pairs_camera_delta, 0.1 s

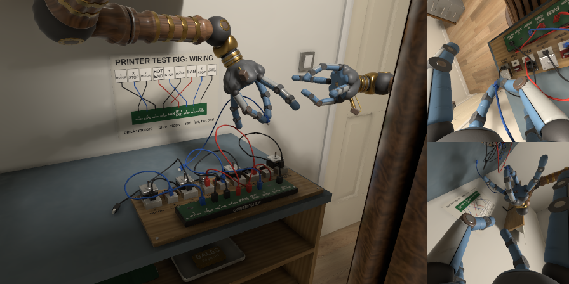R 318 -193 1029, -99 5 -14, 1 -93 -37, 24, tips 0 -22 179, 144 0 159, 0 22 179, -146 0 157. L 153 -78 916, 51 84 19, -62 52 -59, 4, tips 0 11 178, 115 0 177, 0 -13 180, -116 0 177. Base. Camera 451, 1 -93 -37

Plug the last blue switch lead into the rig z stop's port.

R: position x=+0 y=+0 z=+0 grip=+1 thumb thumb_x=+0 thumb_y=+0 thumb_z=+0 index index_x=+2 index_y=+0 index_z=-2 middle middle_x=+0 middle_y=+1 middle_z=+0 ring ring_x=+0 ring_y=+0 ring_z=+0 | L: position x=+11 y=+25 z=-10 rotation rx=+4.8 ry=+5.0 rz=+19.2 grip=-4 thumb thumb_x=+0 thumb_y=-33 thumb_z=-26 middle middle_x=+0 middle_y=+48 middle_z=-42 | base forward=+0 left=+0 turn_left=+0.0
